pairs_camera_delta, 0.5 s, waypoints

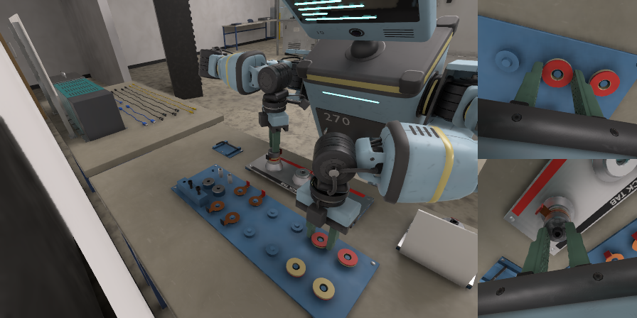R 112 -42 744, 7 84 54, 17 52 -83, 22. L 180 172 521, 8 84 54, 68 35 -64, 37. Base. Camera 1347, -7 -84 -54

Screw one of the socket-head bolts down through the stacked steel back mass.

R: position x=+0 y=+0 z=+0 rotation rx=-4.6 ry=-52.8 rz=-34.4 | L: position x=+0 y=+0 z=+0 rotation rx=+0.0 ry=+0.0 rz=+0.1 grip=-6 | base forward=+0 left=+0 turn_left=+0.0
